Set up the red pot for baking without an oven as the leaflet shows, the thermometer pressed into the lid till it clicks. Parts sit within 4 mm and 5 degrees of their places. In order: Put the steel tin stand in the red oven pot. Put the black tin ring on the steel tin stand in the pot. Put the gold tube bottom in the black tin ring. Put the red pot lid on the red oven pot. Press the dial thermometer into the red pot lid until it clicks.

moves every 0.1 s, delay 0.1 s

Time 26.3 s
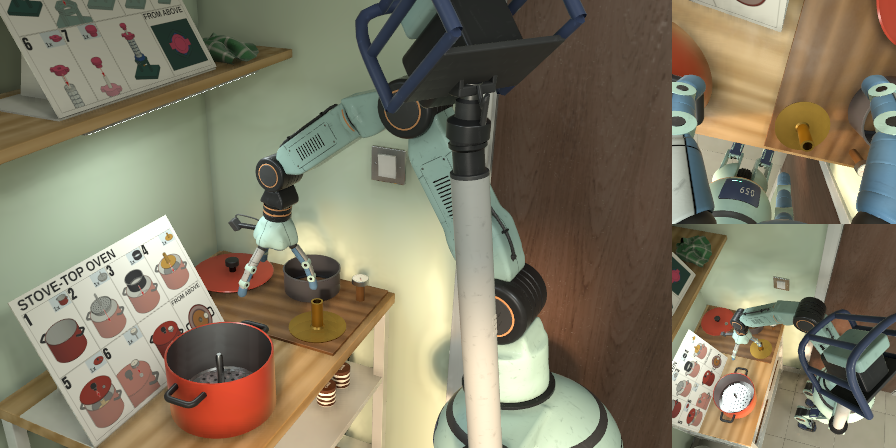C524 R466686592491600503565503576142t500411643i577544643m423544643e533579547

R516508551500495497500
R516508551499496496500
R515508551499496496500
R515508551500496497500
R515511548500497498500
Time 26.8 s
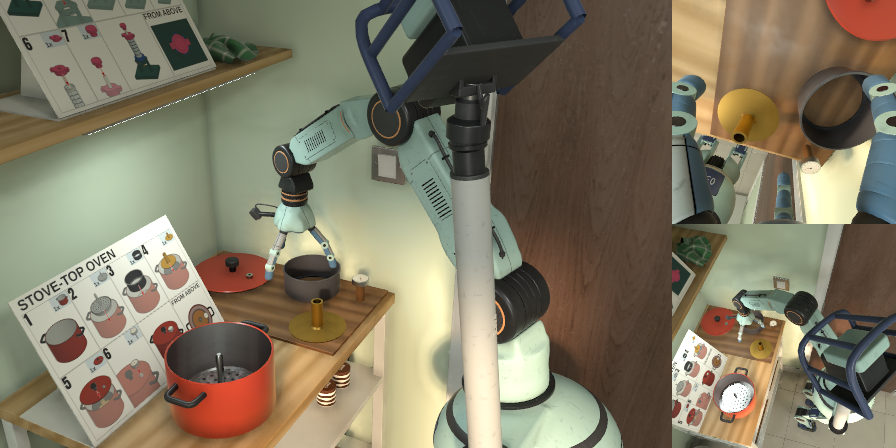C524 R476691620498600500558501581142t500411643i577544643m423544643e530587562

R514514543500498498500
R510516533
R506517519
R502513508
R501506502
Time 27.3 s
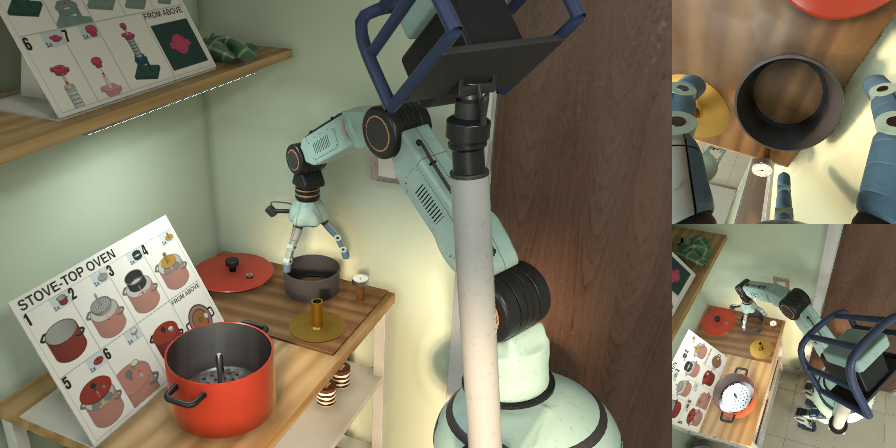C524 R483698639500600499555500583142t500411643i577544643m423544643e529598575

hold
R500500500
hold
R500504500
R502510500500499500500
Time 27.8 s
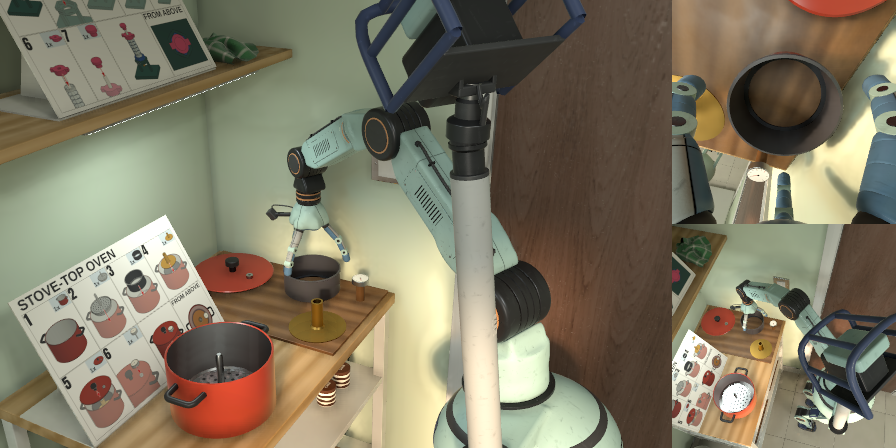C524 R483700640500600500556500583142t500411643i577544643m423544643e528599575

R503516500
R502520500
R501519500
R501515500
R500510500
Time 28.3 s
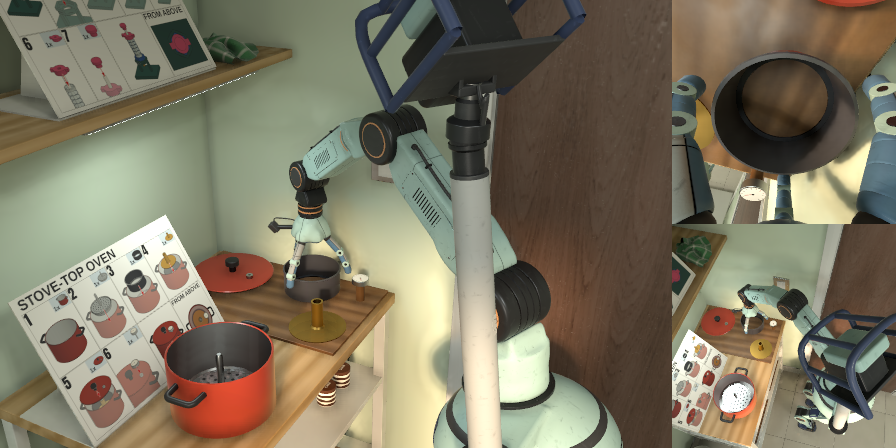C524 R484709640500600500555500584142t500411643i577544643m423544643e527602577

R500504500
hold
hold
Rt500506503i495497503m505497503
hold
Rt500505503
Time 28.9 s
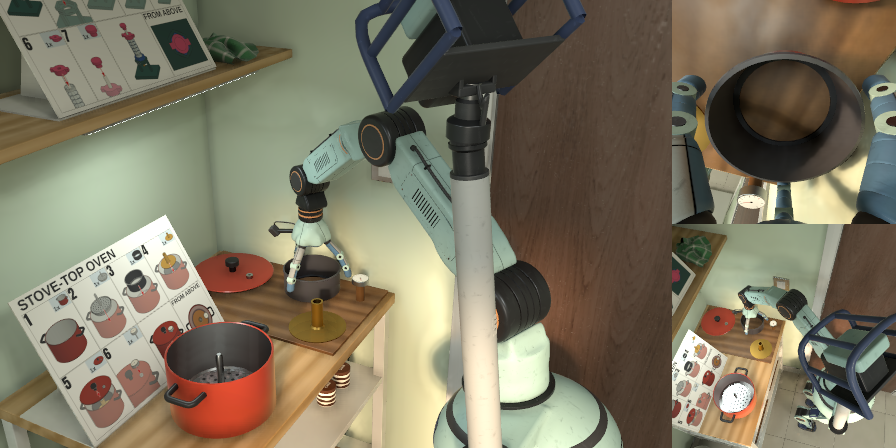C524 R484711640500600500555500584142t500412643i577544643m423544643e527603578

Ri496498502m504498502
Rt500501501i496498502m504498502
Rt500502501m503498501
Rt500504500i496498500m505497500
Rt500504500i499500500
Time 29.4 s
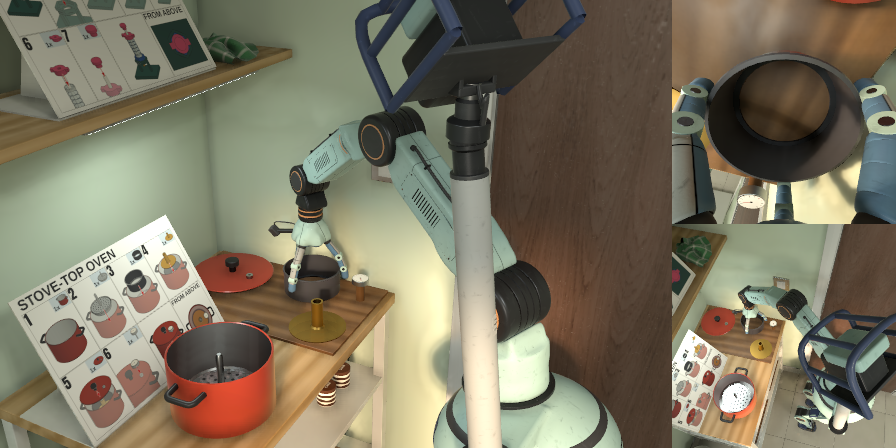C524 R484711640500600500555500584142t500418647i571541646m430540647e527603578

Rt500504500m500501500
Rt500504500m498501500
hold
Rt500504502i492495503m510494503
Rt500508503i484490505m518490504
Rt500513504i478487505m522487504
Rt500514503i481489504m519489503
hold
Ri483491504
Rt500513503i483490505m518489504
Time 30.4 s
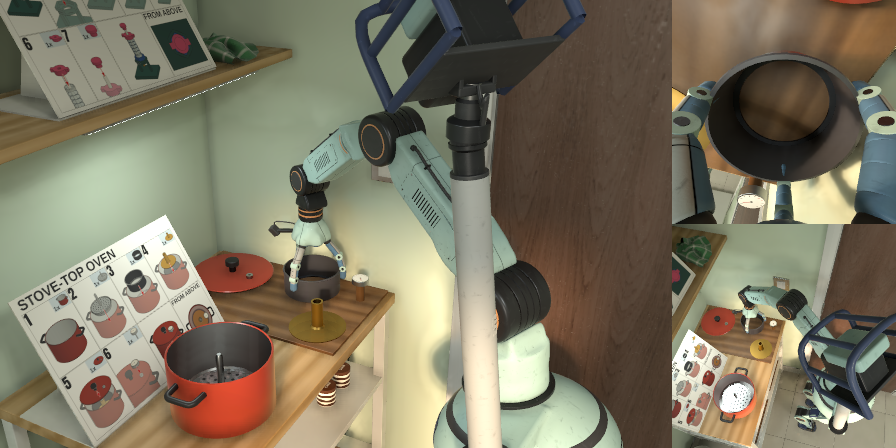C524 R484711640500600500555500584135t500425647i566538647m435538647e527603578

hold
R500494500
R500484500
R499473496i484488504m518488504
R499466488
R497464476
